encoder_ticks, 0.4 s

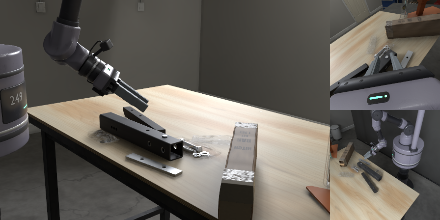R joints -7 55 140 22 -81 25, 491 60 149, 80 11 -59, 12 -99 -3, 36. Torso joints 273. Camera 644 -1002 433, -8 96 -27, 100 9 1
1970,2679,3639,2300,1121,2331,36,273

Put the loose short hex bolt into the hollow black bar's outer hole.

1970,2676,3642,2302,1118,2333,36,273
